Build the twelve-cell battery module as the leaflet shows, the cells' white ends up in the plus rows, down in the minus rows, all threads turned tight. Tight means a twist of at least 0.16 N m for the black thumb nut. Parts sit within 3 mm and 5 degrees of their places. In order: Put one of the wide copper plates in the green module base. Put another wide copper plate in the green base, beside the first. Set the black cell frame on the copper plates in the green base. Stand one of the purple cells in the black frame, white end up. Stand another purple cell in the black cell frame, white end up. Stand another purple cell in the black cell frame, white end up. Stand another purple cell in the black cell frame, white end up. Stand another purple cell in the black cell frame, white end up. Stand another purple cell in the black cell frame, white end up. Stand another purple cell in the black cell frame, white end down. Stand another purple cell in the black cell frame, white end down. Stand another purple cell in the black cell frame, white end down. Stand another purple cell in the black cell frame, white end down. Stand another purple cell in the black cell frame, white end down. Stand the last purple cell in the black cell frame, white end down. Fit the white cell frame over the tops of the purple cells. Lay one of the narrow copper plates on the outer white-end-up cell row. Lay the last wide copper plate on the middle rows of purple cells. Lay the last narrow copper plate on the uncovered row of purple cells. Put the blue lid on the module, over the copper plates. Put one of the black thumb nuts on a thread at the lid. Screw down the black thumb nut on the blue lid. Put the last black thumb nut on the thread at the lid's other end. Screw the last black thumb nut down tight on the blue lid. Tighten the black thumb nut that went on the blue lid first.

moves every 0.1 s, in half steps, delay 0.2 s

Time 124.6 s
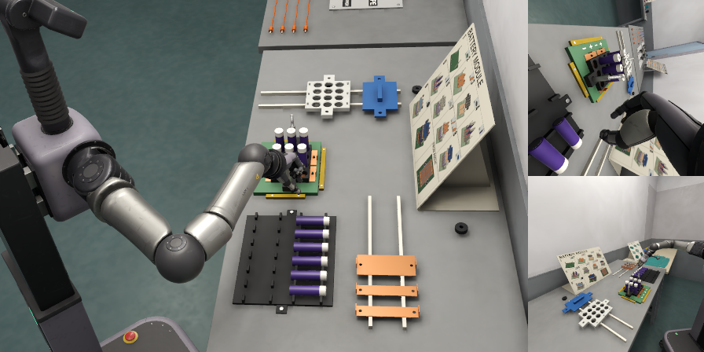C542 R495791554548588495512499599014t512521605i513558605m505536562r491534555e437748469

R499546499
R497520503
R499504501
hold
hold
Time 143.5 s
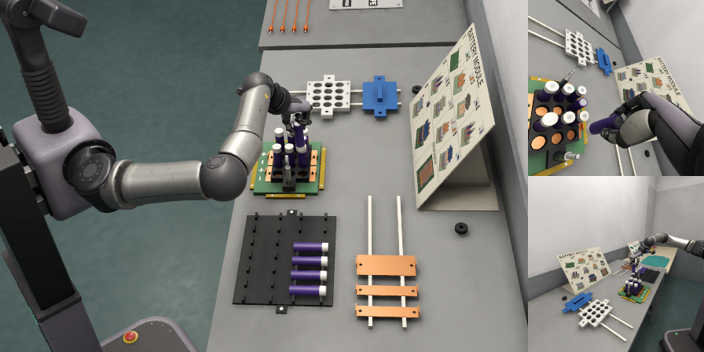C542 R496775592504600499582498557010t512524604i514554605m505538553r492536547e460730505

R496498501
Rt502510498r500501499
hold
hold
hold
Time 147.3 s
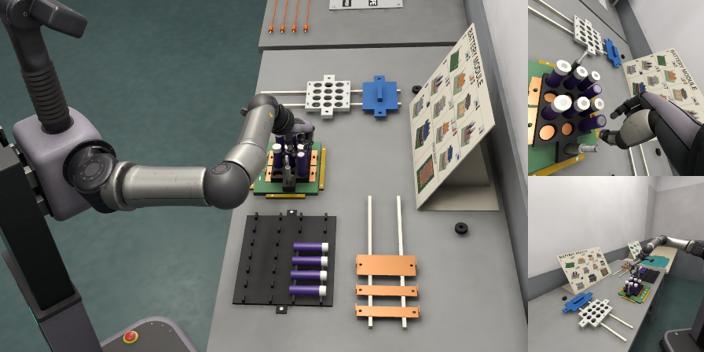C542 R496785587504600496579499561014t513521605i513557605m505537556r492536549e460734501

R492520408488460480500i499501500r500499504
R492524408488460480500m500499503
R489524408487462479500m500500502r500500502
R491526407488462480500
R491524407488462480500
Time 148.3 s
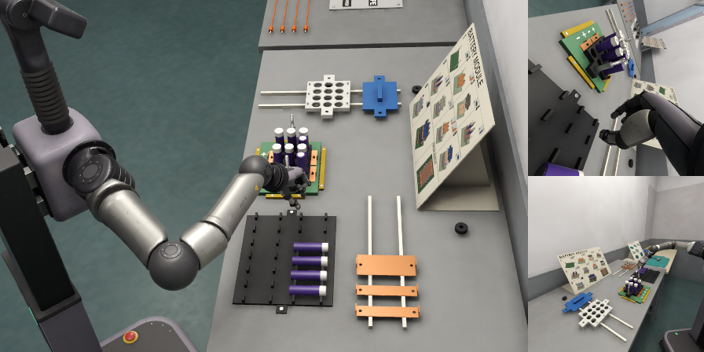C542 R494793547538592492531496595014t513521605i512558605m505537562r492534556e432750466

R493538418490466482500e429516470
R497546443493476487500e450510479
R498548470e482498493
R499536493e496500499
hold
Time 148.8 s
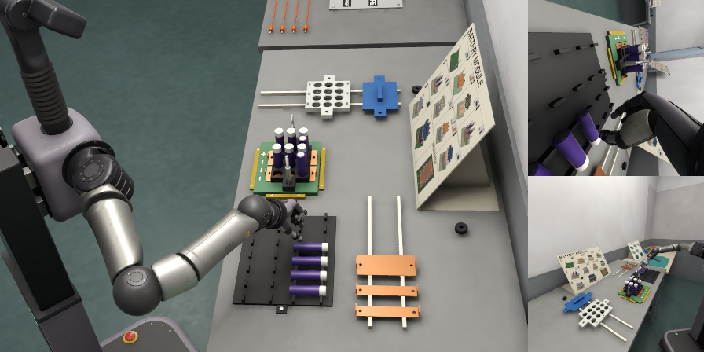C542 R494801532550587496510499600014t513521605i512558605m505537562r492534556e419755459

hold
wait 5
R500500503
R501500504
hold
hold
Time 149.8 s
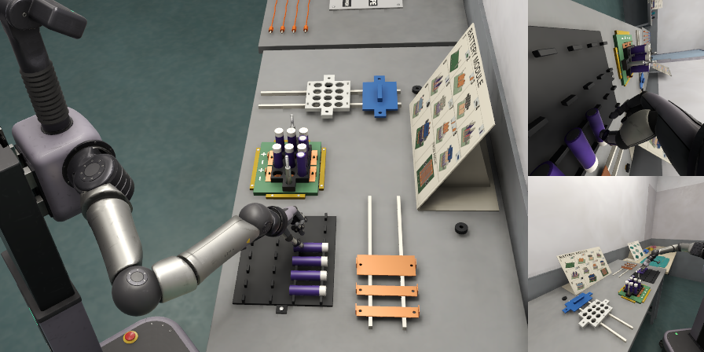C542 R494804531550587496510499600014t513521605i512558605m505537562r492534556e419754459

hold
R500514503t500497500i500503500
R501530501
R501542501497500500500
R500540500
R499528501
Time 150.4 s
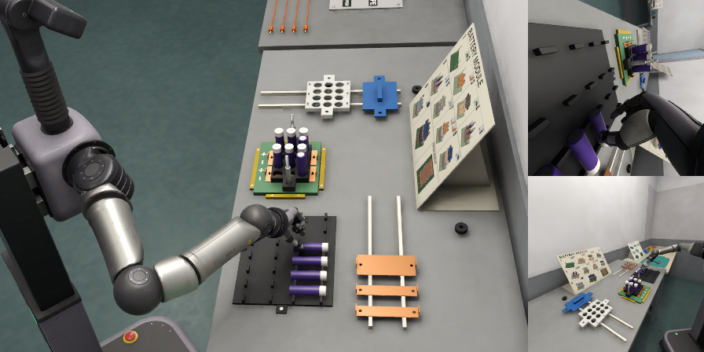C542 R494807532550587496510500600018t513518605i513560605m505537562r492534556e421754460

hold
hold
hold
Rt500505500i500497500
Rt500506500i500496500
Rt500506500i500496500
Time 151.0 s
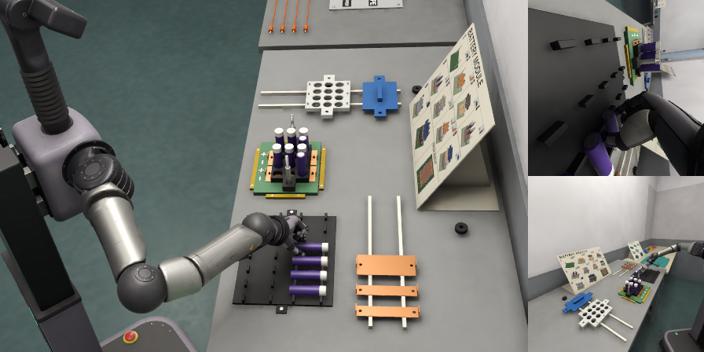C542 R494812532550587495510501600018t513518605i513561605m505537562r492534556e422754460

Rt500505500i500496500
Rt500504500i500496500
Rt500499500i500496500
Rt500503499i500498499r500500499
Rm500500498r500500498
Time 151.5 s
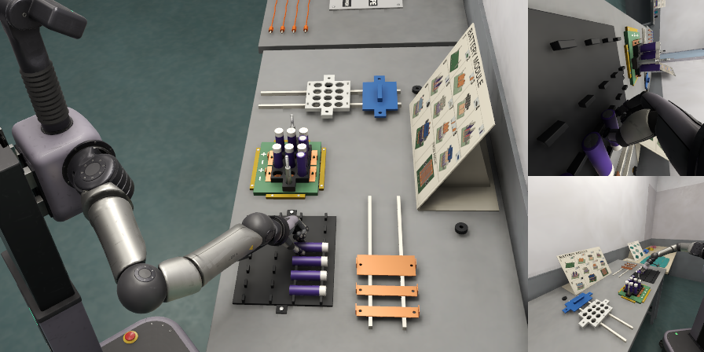C542 R494812532550587495510501600010t513524605i513556606m505537562r492534556e422754460

R501496501t500506499i500498500
R504486501t500505499i500497500m500500498r500500498
R510472501
R523456500i501496499m500500499
R535446498
R545448497
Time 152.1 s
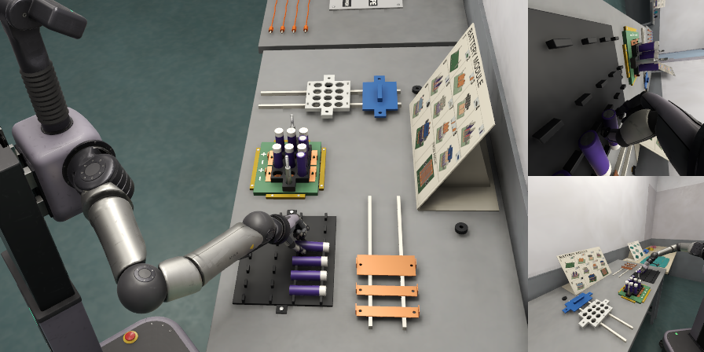C542 R495809531550587495510501600009t513525605i512556606m505537560r492534553e422754460

R547458498
R534474500
R517486500501500499500
hold
R499498501
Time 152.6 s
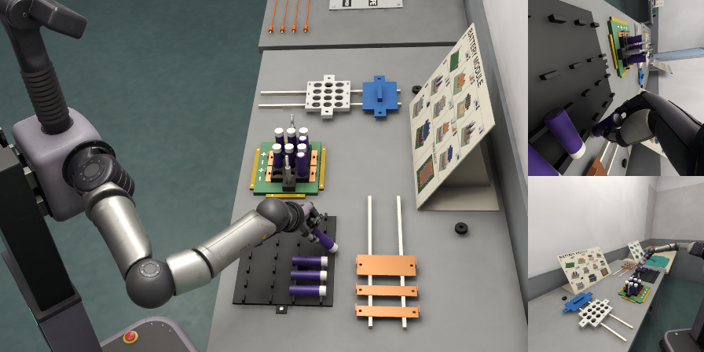C542 R504800531550587495510501600009t513525605i513556605m505537559r492534553e426752462

hold
Rt500505499i500495499
Rt501509498i501490498m500500498r500501498
R499494501t501511497i501489497m500500497r500500498
R497476503r500500498
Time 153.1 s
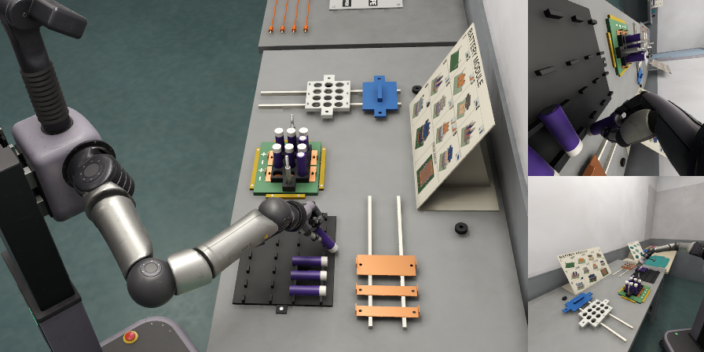C542 R504800531550586495510500600009t513525605i513556605m505537559r492534553e426753462

R497454511500502503500m500500497r500500498
R492438543503510508500r500500498
R488432578506518514500m500500498r500500498
R481434608510526518500
R480436620513530521500m500501498r500501498
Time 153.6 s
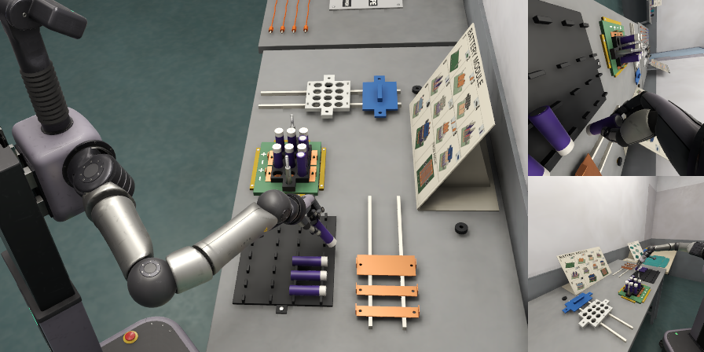C542 R503793534548588495513499599008t513525605i512555605m506537555r492534549e429751464

R479438628513530521500
R479442628513532524500
R477448629513532524500
R477452629513532524500
R477458632514532522500
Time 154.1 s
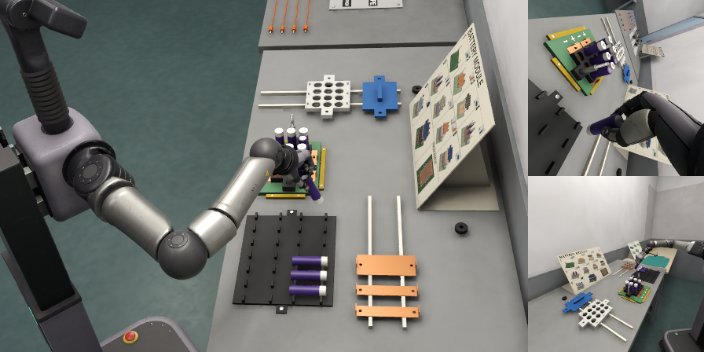C542 R499780560532595494534495594009t513525605i512555605m506538553r492535547e446742477

R476462633514532522500
R476468633516534524500e552460610
R475474635514534525500
R476480630514534525500
R477488623513530521500
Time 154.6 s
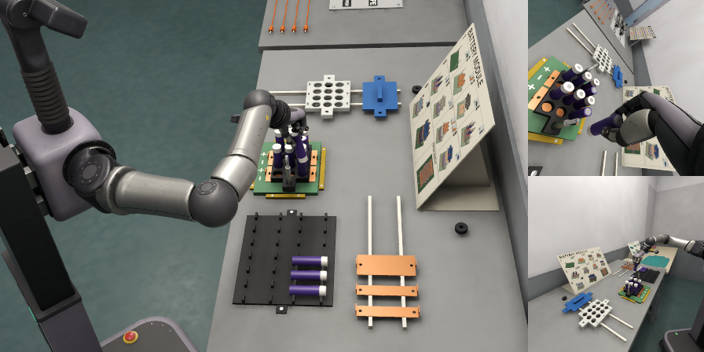C542 R494772588513599498557494582009t513525605i512555605m506538553r492535547e459731499

R483508589510522515500
R489528551506512508500
R495528517
R496516504
hold
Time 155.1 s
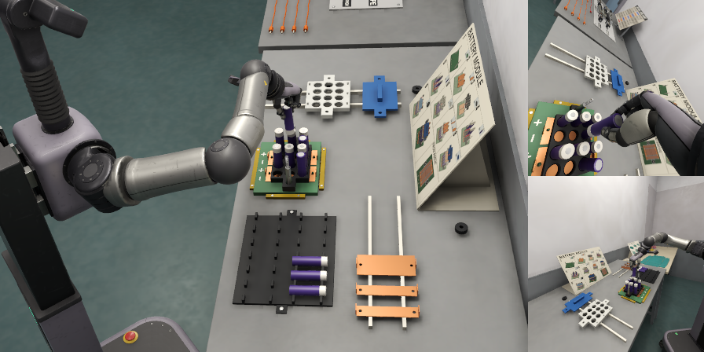C542 R490773609500600504571498570009t513525605i512555605m506538553r492535547e462729516

hold
hold
hold
hold
hold
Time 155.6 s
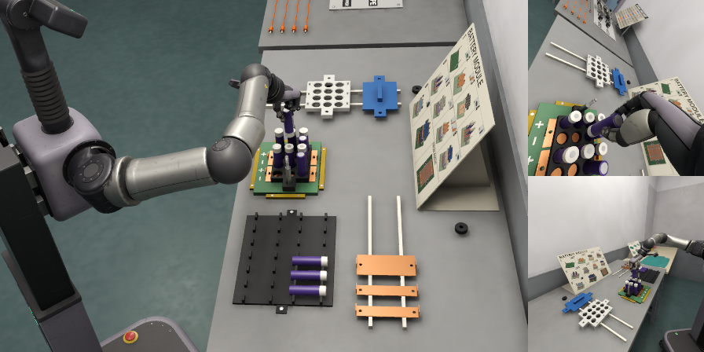C542 R490775609500600504571497570009t513525605i512555605m506538553r492535547e462729516

hold
R497498500
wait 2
R500506497503502503500
R500518494504502507500
R500544494504502507500e506530491
R499566499
R499576501
R497572503
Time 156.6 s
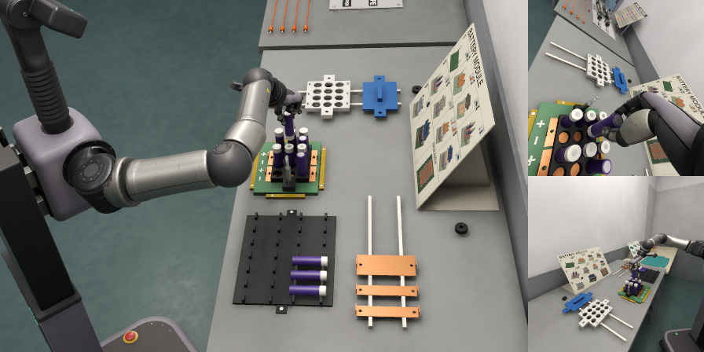C542 R490779608497600506572498570009t513525605i512555605m506538553r492535547e463733514

R496560501
R496546499
R497536500
R497530500
R497522500
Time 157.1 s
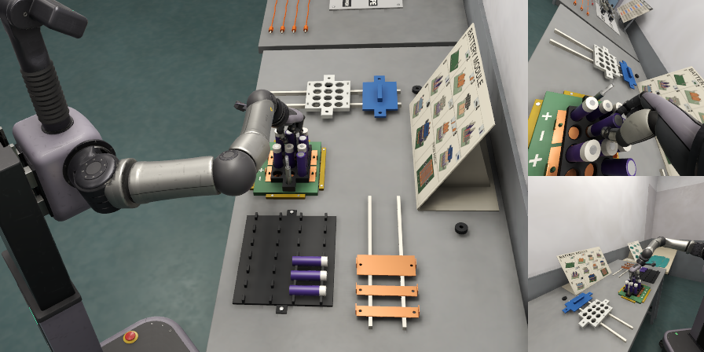C542 R490793608496600506572498570009t513525605i512555605m506538553r492535547e464737515

hold
hold
hold
Rt500508498i501492498r500501500
Rt500503499i500497499
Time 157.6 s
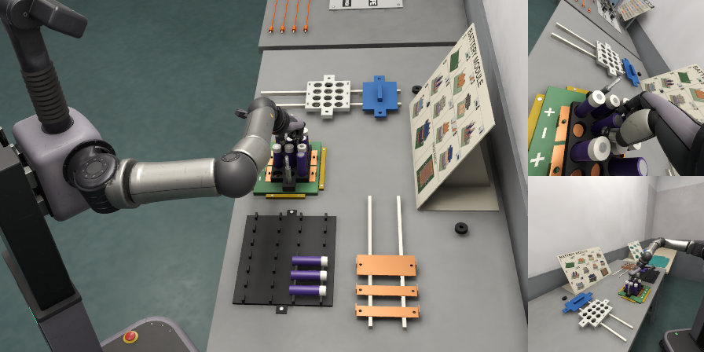C542 R490797608496600507572498570009t513525605i512555605m506538553r492536547e464738515

Rt500499500i500501500r500499500
Rt500498500i500502500r500499500
Rt500497500i500502500
Rt500498500
R499494501
R497476503
R497454500
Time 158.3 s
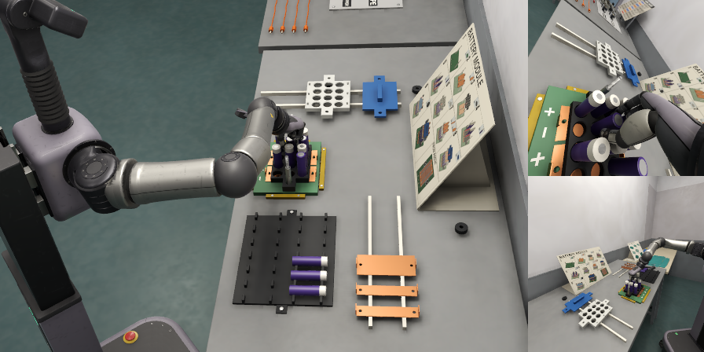C542 R490797608496600506572498570013t512522605i512558605m506538553r492535547e464738515

R497426486500496497500e493476476
R498412465497492494500t500499500i500499500m500499503r500499503e488474458
R498424431493484487500m500499505r500499504e481484425
R499450401490478482500m500500505r500499505
R499474378488472477500m500501504r500500505
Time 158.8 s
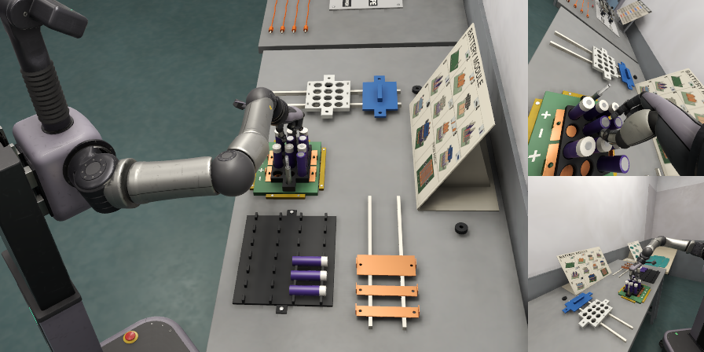C542 R490785605498600506570497572013t512522605i512558605m506537554r492534549e462734509

R500486371487470476500m500501503
R500492368487470476500r500500503
R499498370487470476500
R499502370487470476500m499500501
R499508370486470478500
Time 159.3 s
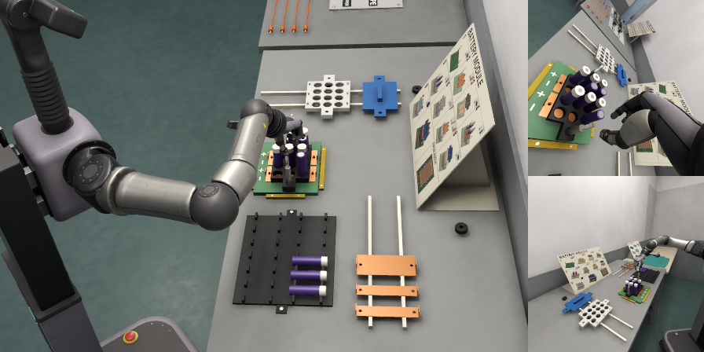C542 R491780578515599499553493585014t512521605i512558605m506538560r492534555e451738484

R499512370486470478500m500500501
R500518368486472478500
R500522371487472476500m500499501
R500526371487472476500e393550443
R502534376487470476500e396542454
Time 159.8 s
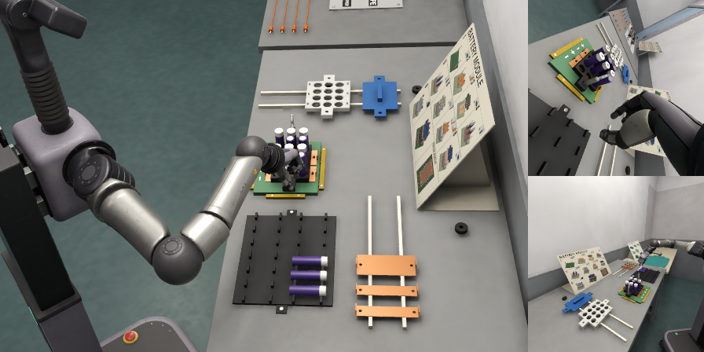C542 R492782549532594495532494595014t512521605i512558605m505538561r492534555e431751465

R502548381487472479500m500500501e403538467
R502570404489478483500m500500501
R501588431491484489500
R500586463
R498570484496496496500
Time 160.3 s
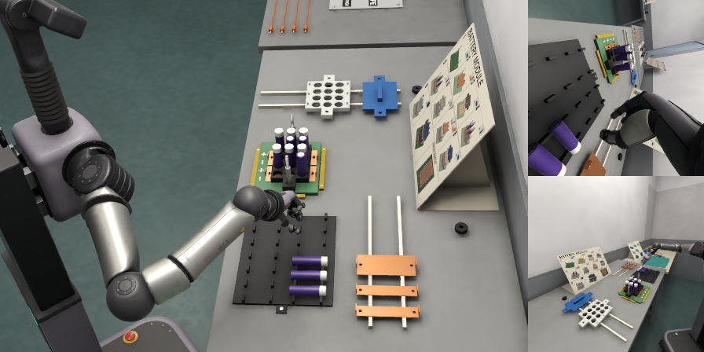C542 R493792524548588496512498599013t512521605i512558605m505537562r492534555e412759458

R499542499
hold
R500504503500500500500
hold
hold
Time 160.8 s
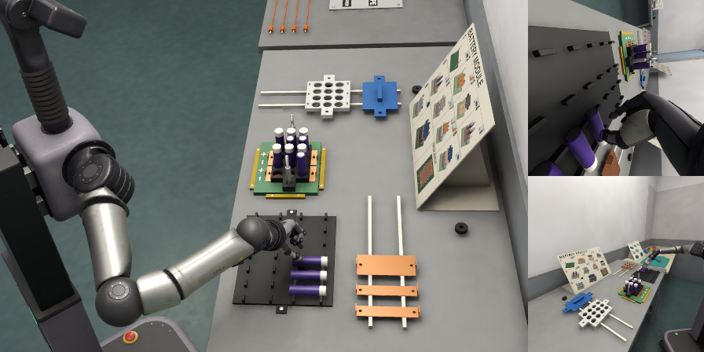C542 R493804521550586495510500600013t512521605i512558605m505537562r492534555e411759458

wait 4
R500500503
R501500504
hold
hold
hold
R500514500t500496500i500504500
